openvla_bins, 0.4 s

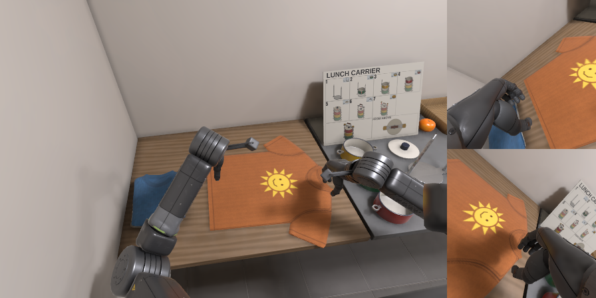R 346 120 834, 4 72 69, -10 -69 72, 39, tips 15 20 124, 21 73 125, 4 75 125, -12 74 122, -27 78 109. L -22 62 775, 4 72 69, 13 68 -72, 41, tips 15 -18 124, 21 -74 125, 4 -75 125, -12 -75 122, -28 -77 109. Base. Camera 764, -4 -72 -69

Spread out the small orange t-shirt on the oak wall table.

129 140 141 128 128 128 100 128 127 128 128 128 128 128 126 128 128 128 128 128 128 128 126 171 156 129 131 129 99 128 130 129 128 128 128 128 129 128 128 128 128 128 128 128 128 128 128
